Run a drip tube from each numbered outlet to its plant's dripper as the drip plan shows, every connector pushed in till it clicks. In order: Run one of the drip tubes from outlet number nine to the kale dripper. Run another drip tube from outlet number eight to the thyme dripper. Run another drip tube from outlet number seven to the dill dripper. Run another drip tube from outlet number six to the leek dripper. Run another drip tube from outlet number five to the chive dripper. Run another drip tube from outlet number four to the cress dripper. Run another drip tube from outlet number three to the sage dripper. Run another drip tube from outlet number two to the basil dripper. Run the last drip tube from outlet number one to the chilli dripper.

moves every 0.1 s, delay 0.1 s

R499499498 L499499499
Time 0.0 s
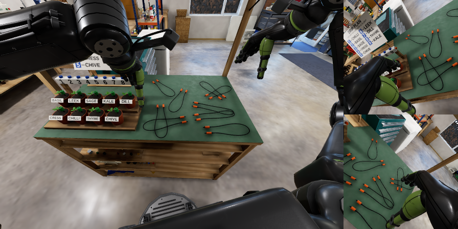C548 R568548346500600500481500598096t515488623i521606624m504606625r487607622l472604602e615554292 L474560328500600500521500402096t515512623i521394624m504394625r487393622l472396602e405525286

Lm500502500
Li498500500m500519499r500511501l500502501
R499498499 L499499498i496500500m500544485r500542494l502524507
Li495500500m502554462r502563467l506554496
Lm502539457r503549448l507560468
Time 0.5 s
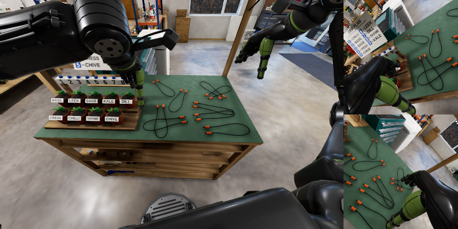C548 R568548346500600500481500598096t515488623i521606624m504606625r487607622l472604602e615554292 L474560328500600500521500402085t515512623i518395624m504430616r487425619l473413608e405525286

Li498500500m502516471r502521458l505536455
Ll501510466
Lm500501494
Lm500500495r500500498l500498495
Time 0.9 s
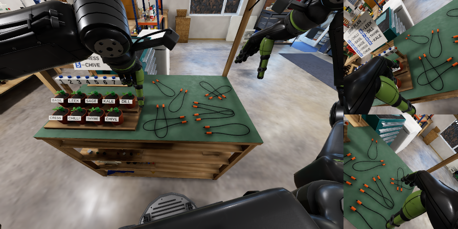C548 R568548346500600500481500598096t515488623i521606624m504606625r487607622l472604602e615554292 L474560328500600500521500402072t515512623i515395624m506456579r490461570l478462564e405525286

Rm500498500 Lr500500498l500499497
Ri498500500m500481499r500489501l500498501 Lr500500498l501500498
Ri496500500m500456485r500458494l502476507 Lr500500498
Ri495500500m502446462r502437467l506446496
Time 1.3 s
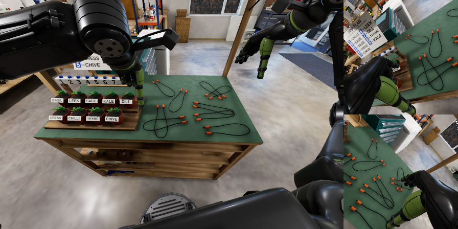C548 R568548346500600500481500598096t515488623i520606624m504593625r487598623l472602604e615554292 L474560328500600500521500402072t515512623i515394624m506456574r490461568l479461560e405525286

Rm502461457r503451448l507440468
Ri498500500m502484471r502479458l505464455 Lr500499499
Rl501490466
Rm500499494l500501485
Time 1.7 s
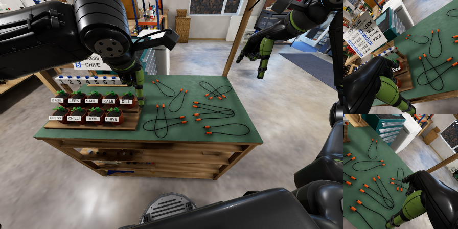C548 R568548346500600500481500598071t515488623i516605624m506544580r490539572l479538569e615554293 L474560328500600500521500402072t515512623i515394624m506456574r490460567l479461560e405525286

Rm500500495r500500498
Rr500500498l500501497 B501500497
Rr500500498 B503499490
Rr500500498 B505497480
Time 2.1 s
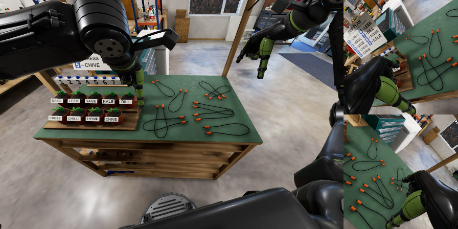C548 R568548346500600500481500598072t515488623i515606624m506544574r490539569l478539560e615554293 L474560328500600500521500402072t515512623i515394624m506456574r490460566l479461560e405525285

B507496470
Rr500501499l501500500 B510494461
Rr500501499 B512493453
B514492445
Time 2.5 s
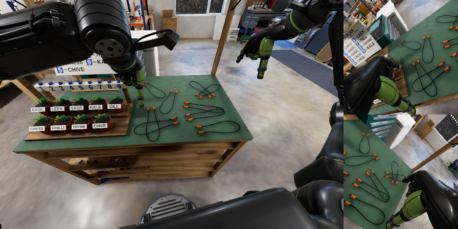C548 R568548346500600500481500598072t515488623i515606624m506544574r490540567l479539559e614554294 L474560328500600500521500402072t515512623i515394624m506456574r490460566l479461560e404525284

B516491438
B517490432
B518490428
B519489424
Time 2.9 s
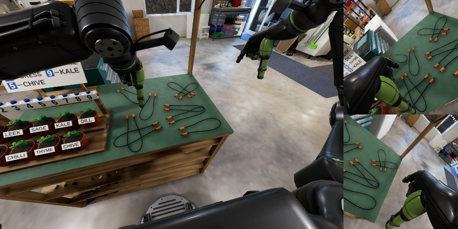C548 R568548346500600500481500598072t515488623i515606624m506544574r490540567l479539559e613554294 L474560328500600500521500402072t515512623i515394624m506456574r490460566l479461560e404525282

B519488422
B519488421
B520488420
B520489421
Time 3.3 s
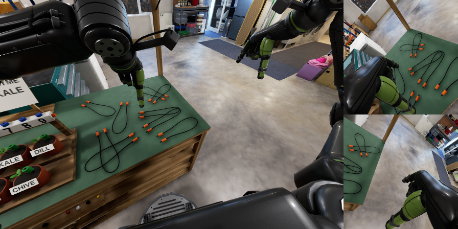C548 R568548346500600500481500598072t515488623i515606624m506544574r490540567l479539559e613554294 L474560328500600500521500402072t515512623i515394624m506456574r490460566l479461560e403525281

B519489425
B518490430
L499499498 B516490435
B514491440
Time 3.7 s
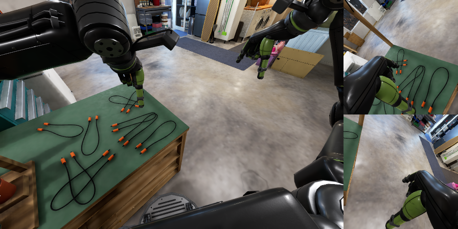C548 R568548346500600500481500598072t515488623i515606624m506544574r490540567l479539559e616554292 L474560328500600500521500402072t515512623i515394624m506456574r490460566l479461560e405525285

B513493448
B511494456
B509495465
B507497474
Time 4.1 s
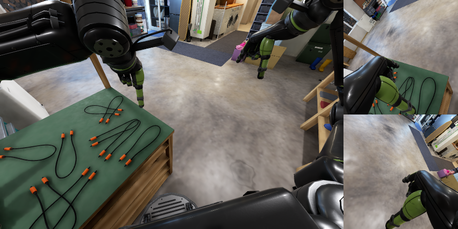C548 R568548346500600500481500598072t515488623i515606624m506544574r490540567l479539559e615554292 L474560328500600500521500402072t515512623i515394624m506456574r490460566l479461560e405525285

B504498484
hold
hold
hold
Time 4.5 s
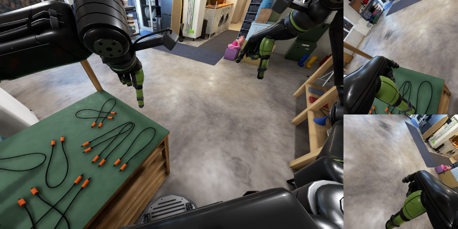C548 R568548346500600500481500598072t515488623i515606624m506544574r490540567l479539559e615554292 L474560328500600500521500402072t515512623i515394624m506456574r490460566l479461560e405525285

hold
hold
hold
R499504499e500505500 L499504499e500505500
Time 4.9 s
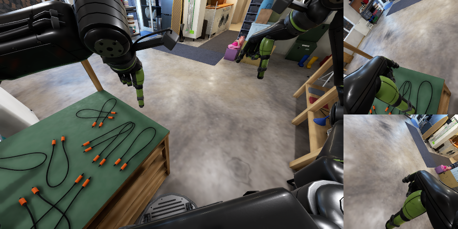C548 R568548346500600500481500598072t515488623i515606624m506544574r490540567l479539559e615554293 L474560328500600500521500402072t515512623i515394624m506456574r490460566l479461560e405525286

R499512498e500514500 L499512498e500514500
R499519497e500521500 L499519498e500521500
R499521498e500523500 L499522498e501523501
R499520499e500521500 L499521499e500521501
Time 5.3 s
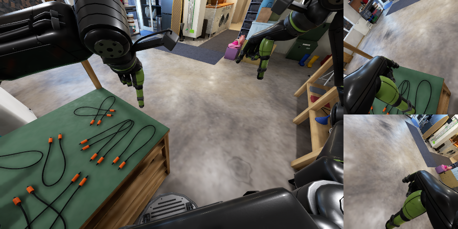C548 R568548346500600500481500598072t515488623i515606624m506544574r490540567l479539559e616553292 L474560328500600500521500402072t515512623i515394624m506456574r490460566l479461560e405524286

R499515499e499518501 L499515499e501518500
R499507499e499510501 L499507499
hold
hold
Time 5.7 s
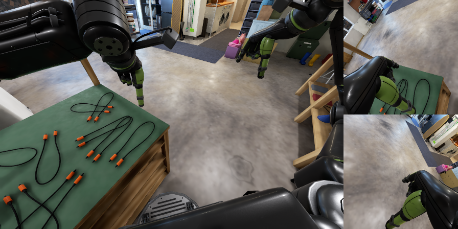C548 R568547346500600500481500598072t515488623i515606624m506544574r490540567l479539559e615553293 L474559328500600500521500402072t515512623i515394624m506456574r490460566l479461560e405525286

hold
hold
L477505495500500502500t500497501i500503501
L455511492499500504500t500488502i500511502
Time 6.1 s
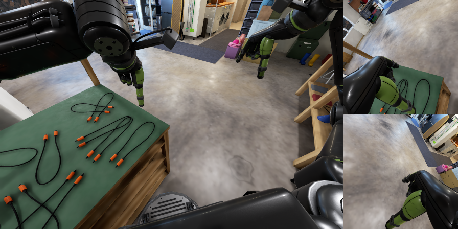C548 R568548346500600500481500598072t515488623i515606624m506544574r490540567l479539559e615553293 L473559328499600500521500402072t515512623i515395624m506456574r490460566l479461560e405525286

L446513491499499505500t500489501i500511501
L446512491499499505500t500489500i500513497e464512472
L448512491499500505500t500492496i500511491e466511469
L449511492499500505500t500490490i501513483
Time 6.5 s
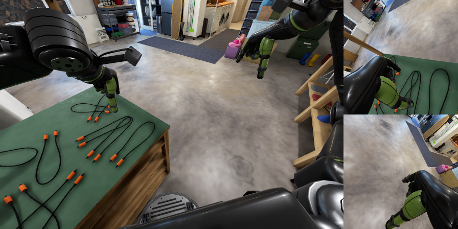C548 R568548346500600500481500598072t515488623i515606624m506544574r490540567l479539559e616554293 L450565325492600499522500402049t515498624i515411624m506456574r490460566l479461560e390531276

L449512492498500505500t501488483i501511486
L448512492498500505500t501490486i501510492
L447512491499499505500t501489491i501510498
L448512491499499505500t500490497i500505500
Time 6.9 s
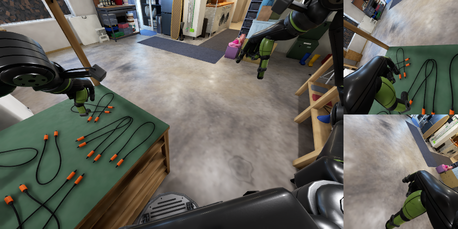C548 R568548346500600500481500598072t515488623i515606624m506544574r490540567l479539559e616554292 L427571322485599496522500402027t517484608i517427608m506456574r490460566l479461560e377538261

L449512492499500505500t500495499i500505500
L448512492499500505500e486511461
L448512492499500505500i500502500
L449511492500499505500t500498500
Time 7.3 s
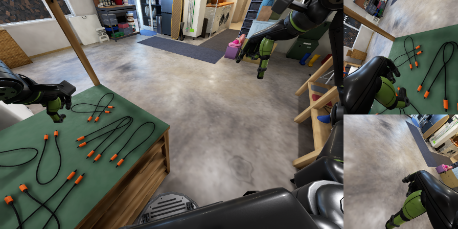C548 R568548346500600500481500598072t515488623i515606624m506544574r490540567l479539559e616554292 L403577318478597494522499403017t517477606i517433608m506456574r490460566l479461560e369544244

L448512492500499505500t500497500
L449512492499500505500t501500500i500502499
L449512492499500505500t501496499i501505498m500500498r500500498l500499498
L449512492499499506500t500499500i500502500m501500500r500500499l500499500
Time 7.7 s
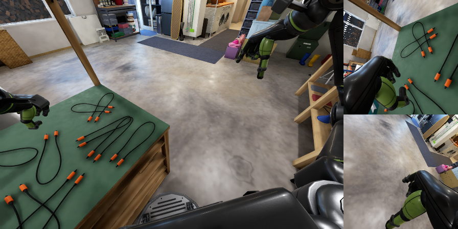C548 R568548346500600500481500598072t515488623i515606624m506544574r490540567l479539559e616554293 L380583315471595492523499403015t517475606i517434607m506457574r490460566l479461560e366549229

L449512492499499506500i500498501m500500501
L449512492499500505500t500500501r500500501l500500501
L448512492500500505500
L449512492500500505500
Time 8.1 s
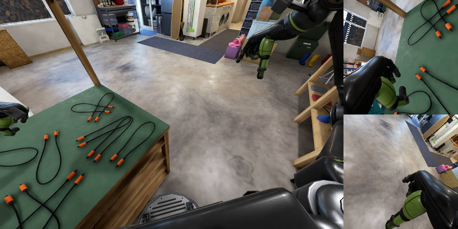C548 R568548346500600500481500598072t515488623i515606624m506544574r490540567l479539559e616554293 L357588312464593490524499403013t517473607i518433608m506457574r490460566l479460560e366552220

L449512492499499505500
L449511493499499505500
L449512493500500506500
L449512492500500506500
